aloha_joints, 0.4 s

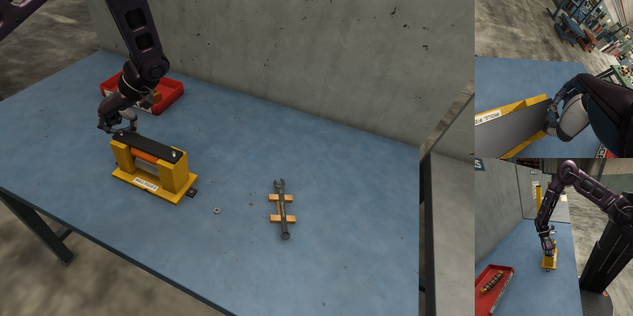R joints 9 121 -89 102 25 46 30, 158 -484 124, 0 0 -100, 75 66 0, 6, tips 14 25 90, 15 50 92, 5 37 53, -9 36 47, -18 35 43. Torso joints 740. Base. Camera -327 -205 573, 34 -60 -72, -84 -54 5
[0.164, 2.115, -1.545, 1.776, 0.430, 0.808, 0.522, 0.08, 0.014, 0.025, 0.090, 0.015, 0.050, 0.092, 0.005, 0.037, 0.053, -0.009, 0.036, 0.047, -0.018, 0.035, 0.043, 0.740, 0.000, 0.000, 0.000]

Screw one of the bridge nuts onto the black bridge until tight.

[-0.066, 2.038, -1.174, 1.611, -0.177, 1.096, 0.360, 0.09, 0.014, 0.024, 0.090, 0.014, 0.052, 0.091, 0.005, 0.038, 0.053, -0.009, 0.035, 0.047, -0.018, 0.035, 0.043, 0.740, 0.000, 0.000, 0.000]
